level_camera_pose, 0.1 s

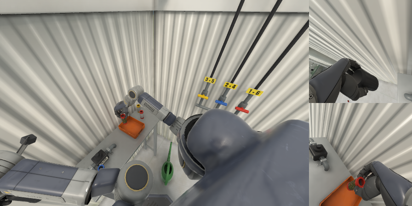R -213 539 452, 0 100 0, -98 0 18, 25, tips 16 27 124, 21 66 126, 4 67 126, -12 61 122, -28 63 109. L -458 466 59, -1 100 0, 99 0 16, 47, tips 15 -17 124, 21 -79 125, 4 -78 126, -13 -71 121, -28 -74 109. Base. Camera 722, 0 68 74, 100 0 0
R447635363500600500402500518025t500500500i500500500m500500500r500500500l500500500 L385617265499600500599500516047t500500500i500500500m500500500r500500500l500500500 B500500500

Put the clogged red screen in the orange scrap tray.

R452639372500600500402500520010t501518495i499488497m501492498 L385616265500600500599500516032t502469491i499519496m501511497
